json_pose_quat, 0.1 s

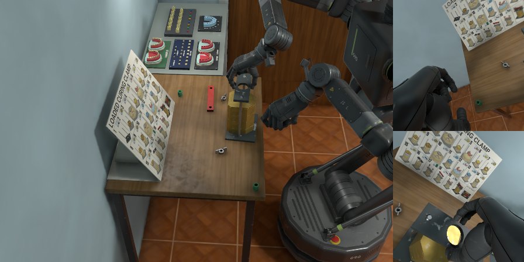R 482 -50 212, 1 0 -100, 95 -32 1, 48, tips 15 13 124, 24 77 125, 7 77 125, -11 43 56, -22 41 51. L 430 221 254, 0 -1 -100, -100 0 0, 18, tips 17 -24 107, 17 -70 107, 6 -44 74, -10 -40 66, -21 -39 59. Base. Camera 804 1169 1219, -9 -71 -70, -99 15 -3
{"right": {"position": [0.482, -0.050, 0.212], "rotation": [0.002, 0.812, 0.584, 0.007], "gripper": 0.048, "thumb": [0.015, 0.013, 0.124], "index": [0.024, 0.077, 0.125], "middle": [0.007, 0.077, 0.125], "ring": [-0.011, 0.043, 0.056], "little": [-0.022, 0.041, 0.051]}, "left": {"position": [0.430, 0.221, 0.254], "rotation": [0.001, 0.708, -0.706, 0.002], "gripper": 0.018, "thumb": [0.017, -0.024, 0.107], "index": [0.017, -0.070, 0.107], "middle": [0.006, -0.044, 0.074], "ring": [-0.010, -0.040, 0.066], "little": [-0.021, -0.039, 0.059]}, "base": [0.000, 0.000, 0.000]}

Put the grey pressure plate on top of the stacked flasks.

{"right": {"position": [0.481, -0.051, 0.205], "gripper": 0.034, "thumb": [0.017, 0.040, 0.119], "index": [0.023, 0.064, 0.123], "middle": [0.006, 0.065, 0.122], "ring": [-0.011, 0.043, 0.055]}, "left": {"position": [0.429, 0.221, 0.254], "gripper": 0.019, "index": [0.017, -0.070, 0.108]}}
